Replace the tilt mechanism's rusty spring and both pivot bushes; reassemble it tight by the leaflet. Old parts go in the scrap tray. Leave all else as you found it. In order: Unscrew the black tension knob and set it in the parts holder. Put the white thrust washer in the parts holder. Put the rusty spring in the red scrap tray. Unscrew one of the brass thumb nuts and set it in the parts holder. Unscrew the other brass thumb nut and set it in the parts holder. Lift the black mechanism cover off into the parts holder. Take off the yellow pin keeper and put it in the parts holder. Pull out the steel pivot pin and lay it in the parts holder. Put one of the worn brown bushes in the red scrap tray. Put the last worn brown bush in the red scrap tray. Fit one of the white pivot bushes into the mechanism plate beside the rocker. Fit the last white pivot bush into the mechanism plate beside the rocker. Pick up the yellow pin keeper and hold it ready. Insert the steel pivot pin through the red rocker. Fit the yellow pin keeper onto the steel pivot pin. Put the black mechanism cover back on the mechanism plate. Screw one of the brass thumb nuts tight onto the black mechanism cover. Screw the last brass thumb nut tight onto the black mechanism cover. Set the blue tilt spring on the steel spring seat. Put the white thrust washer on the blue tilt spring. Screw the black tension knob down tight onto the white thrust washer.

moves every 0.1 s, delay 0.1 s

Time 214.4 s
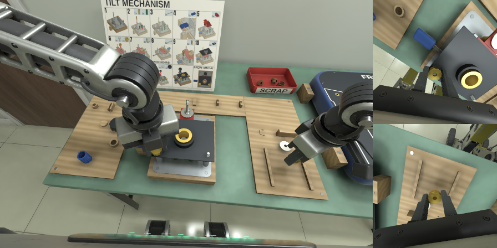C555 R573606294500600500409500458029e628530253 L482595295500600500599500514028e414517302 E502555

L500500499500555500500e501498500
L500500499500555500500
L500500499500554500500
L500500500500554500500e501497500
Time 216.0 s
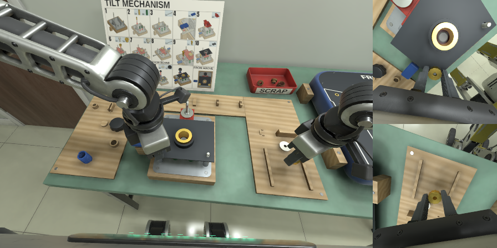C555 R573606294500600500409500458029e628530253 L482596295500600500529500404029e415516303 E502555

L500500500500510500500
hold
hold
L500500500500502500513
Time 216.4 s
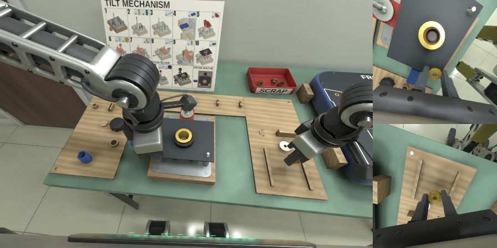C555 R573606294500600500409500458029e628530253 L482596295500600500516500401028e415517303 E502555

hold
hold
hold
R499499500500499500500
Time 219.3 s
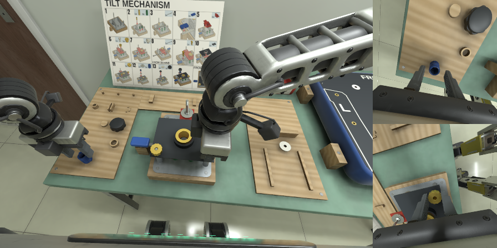C555 R514593292500600500491500400029e584523302 L427610299501600500600499500044e374528257 E502555

R500506500500502500500 L499513500e501505504
R500503500500523500500e499500500 L500507500e500504503
R500501500500544500500e498498500 L500502500500500500460e500503500
R500501500500554500500 L500500500500500500460
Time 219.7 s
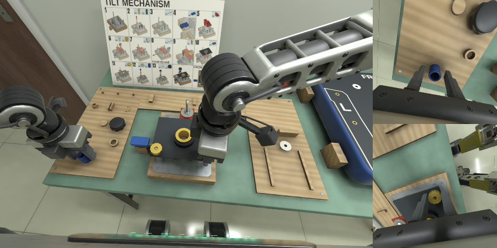C555 R514594292500600500461500408029e584523302 L427613299501600500600499500029e374529258 E502555

R501501500500555500500 L500500500500500500470
R501501500500555500500
R501501500499556500500
R501501500499556500500
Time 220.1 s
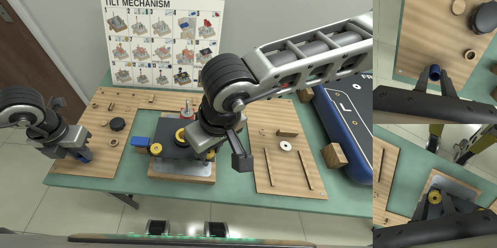C555 R514594292500600500406500465029e584525302 L427613299501600500600499500025e374529258 E502555

R501501500500556500500
R501501500500556500500
R501501500500556500500
R501501500500556500500e500501500
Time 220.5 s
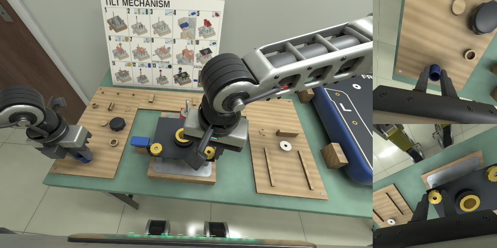C555 R514594292500600500411500545029e585527302 L427613299501600500600499500025e374529258 E502555

R501501500499556500500 Le501499500
R501501500500556500500
R501501500500556500500
R501501500500556500500
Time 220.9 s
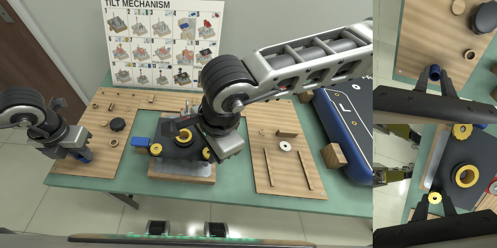C555 R514594292500600500472500596029e585528302 L427613299501600500600499500025e374529258 E502555

R501501500500556500500
R501501500500556500500e500501500
R501501500500556500500
R501501500499555500500
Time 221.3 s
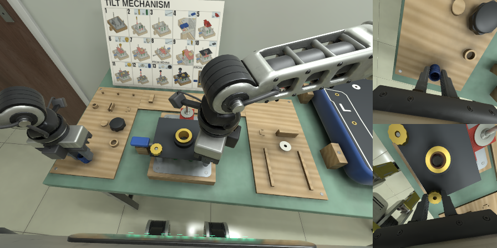C555 R514594292500600500552500585029e585529302 L427613299501600500600499500025e374529258 E502555

R501501500500556500500
R501501500500556500500
R501501500499556500500
R501501500500556500500
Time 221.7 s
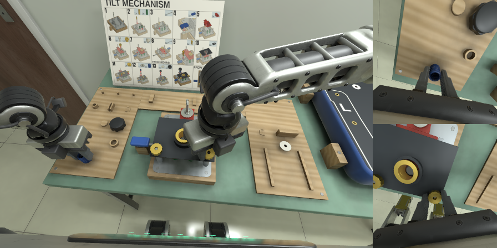C555 R514594292500600500598500520029e585532302 L427613299501600500600499500025e374529258 E502555

R501501500500556500500e501504499
R501501500500556500500 Le501500500
R501501500500556500500
R501501500500555500500e501506499
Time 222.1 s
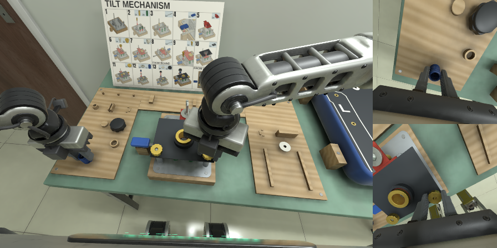C555 R514595292500600500581500442029e586535301 L427613299501600500600499500025e374529258 E502555

R501501500500552500500
R500501500500533500500
R500501500500512500500
R500501500500502500500
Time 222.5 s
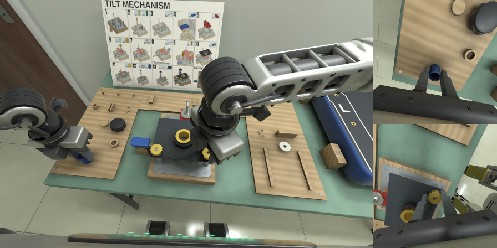C555 R514595292500600500544500410029e586537301 L427614299501600500600499500025e374529258 E502555

hold
hold
R501501500500476500512 L500495500
R501501500500453500500e500492501 L500489500
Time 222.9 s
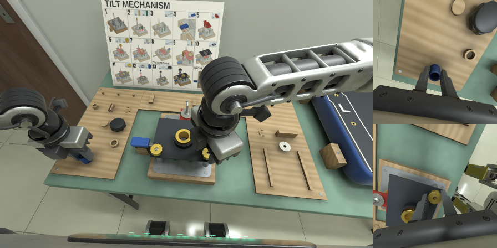C555 R514595292500600500554500416038e586537301 L427613299501600500600499500025e374529258 E502555

R500501500500443500500 L500481500
R499499500500443500500 L500477500
R500499500500443500500 L500480500
R500500500500443500500 L500486500
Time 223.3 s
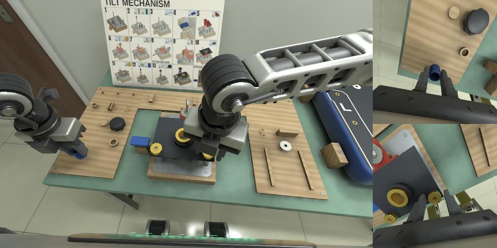C555 R514594292500600500599500484041e585533302 L427604299501600501600499500025e373528254 E502555

R500500500500443500500e500494500 L500493500
R499500500500443500500 Le501497501
R500501500500444500500
R500501500499444500500e500493501
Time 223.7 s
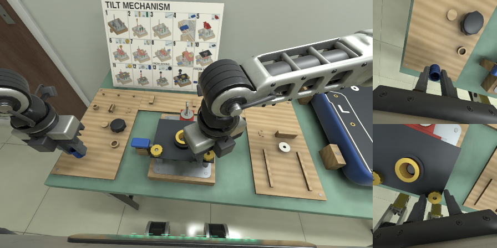C555 R514595292500600500578500563041e585532302 L427603298501600500600499500025e373528254 E502555

R500498500500443500500
R500500500500443501500
R500500500500443500500
R500500500500443500500
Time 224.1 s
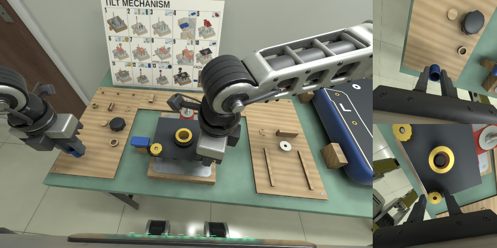C555 R514594292500600500506500600041e585529302 L427602299501600500600499500025e373528254 E502555

R500500500500443500500
R500500500500444500500e500495501
R500500500500444500500
R500500500500443500500
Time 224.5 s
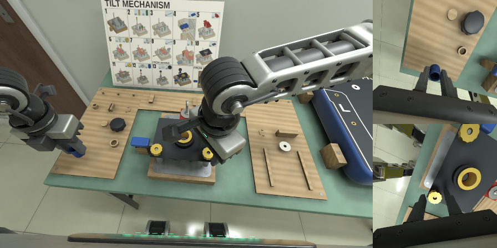C555 R514596292500600500430500571041e584529302 L427604299501600501600499500025e373528254 E502555

R500501500500443500500
R500500500500443500500
R500500500500443500500
R500500500500443500500
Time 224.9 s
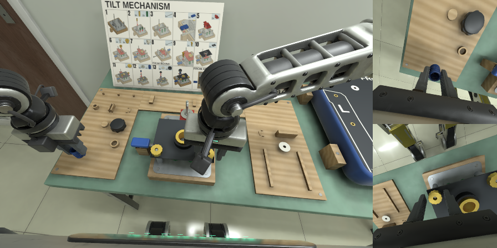C555 R514596292500600500400500495041e584527302 L427604299501600500600499500025e373528254 E502555

R500500500500444500500
R500500500500444500500e499494500
R500500500500443500500
R500499500500450500460
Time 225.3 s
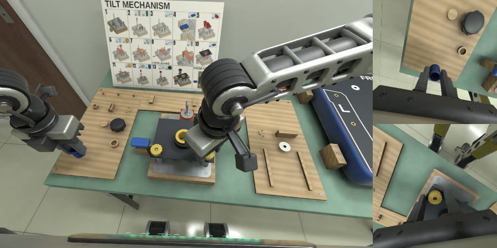C555 R514595292500600500437500423041e584525302 L427603298501600500600499500025e373528254 E502555

R500499500500490500500
R500500500500532500500
R500500500500553500500
R500500500500557500500e500501500
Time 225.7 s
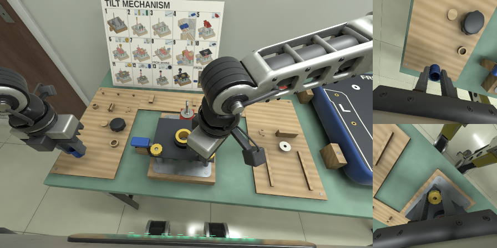C555 R514595292500600500420500440029e584526302 L427603299501600500600499500025e373528254 E502555

R500500500500557500500
R500500500500557500500
R501500500500557500500
R501500500499557500500e501503499
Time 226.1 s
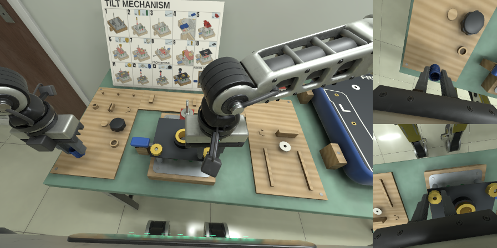C555 R514595292500600500402500519029e584527302 L427603299501600500600499500025e373528254 E502555

R501500500499557500500 Le500501501
R501500500500557500500
R501500500500556500500
R501500500500556500500
